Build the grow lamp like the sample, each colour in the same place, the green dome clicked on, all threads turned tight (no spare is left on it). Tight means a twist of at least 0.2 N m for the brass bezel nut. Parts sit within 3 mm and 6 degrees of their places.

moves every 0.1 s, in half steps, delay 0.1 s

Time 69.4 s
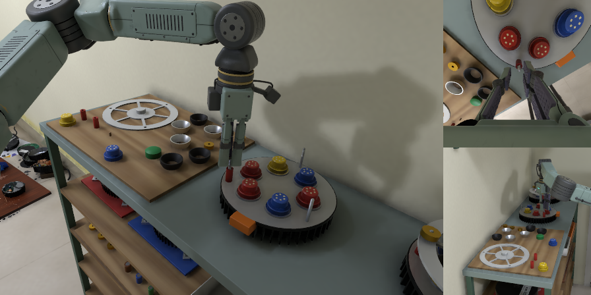C530 R508581384500600500515500401024e423530411

R425490554
R413500563
R409504566
R411508564
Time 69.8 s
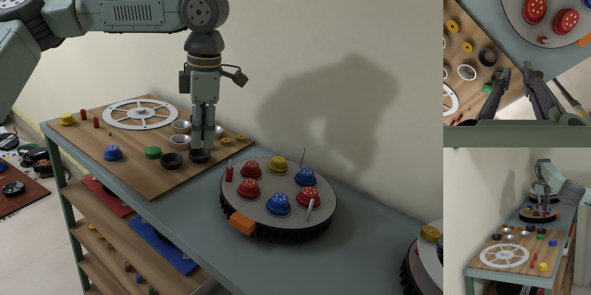C530 R492579396500600500515500401024e407530411

R409508564
R409508564e412530485
R409510566
R411510565e418508469
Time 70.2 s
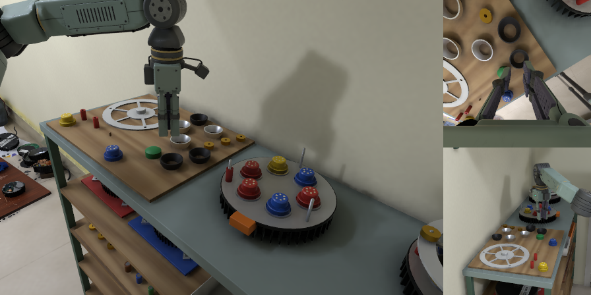C530 R473580409501600500515499401024e386536409

R409510566e419490458
R411510564e428498460
R411512564
R413514563
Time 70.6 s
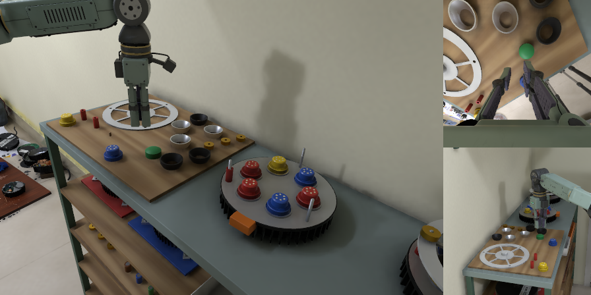C530 R454583423500600500515499401024e369537401

R413514563e448502464
R411516564e451490459
R409516564e458496463
R409520564
